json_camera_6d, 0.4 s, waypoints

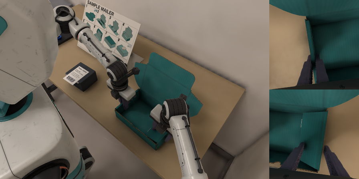R 112 184 783, -3 49 87, 72 62 -32, 59. L -48 78 895, 6 57 82, 73 54 -42, 9. Base. Camera 790, 0 -62 -78
{"right": {"position": [0.112, 0.184, 0.783], "rotation": [0.696, -0.614, 0.372, 0.717, 0.620, -0.319], "gripper": 0.059}, "left": {"position": [-0.048, 0.078, 0.895], "rotation": [0.682, -0.624, 0.382, 0.729, 0.538, -0.424], "gripper": 0.009}, "base": [0.000, 0.000, 0.000]}

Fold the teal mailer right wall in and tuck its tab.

{"right": {"position": [0.113, 0.186, 0.783], "rotation": [0.694, -0.614, 0.376, 0.719, 0.617, -0.320], "gripper": 0.053}, "left": {"position": [-0.048, 0.079, 0.895], "rotation": [0.687, -0.620, 0.378, 0.724, 0.541, -0.428], "gripper": 0.000}, "base": [0.000, 0.000, 0.000]}
